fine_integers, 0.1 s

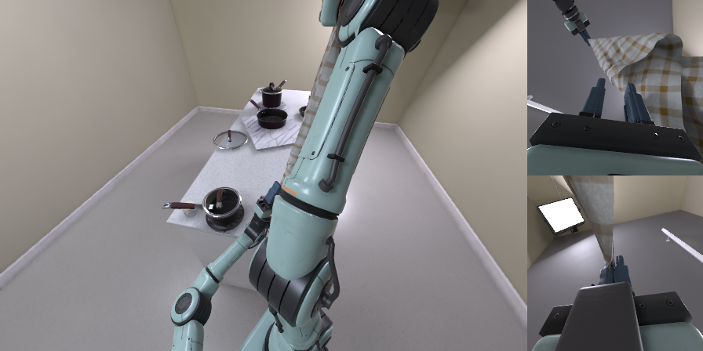R 205 -501 1642, 57 -81 14, 82 57 -1, 6. L 234 -401 1185, -13 -49 86, -22 -83 -51, 33. Camera 10 -61 1623, 48 -54 -69, -75 -67 0
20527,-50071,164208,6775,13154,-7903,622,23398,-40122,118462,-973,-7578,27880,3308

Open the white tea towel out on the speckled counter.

20511,-50102,164214,6760,13154,-7898,565,23179,-40941,120496,-658,-5881,28240,3309
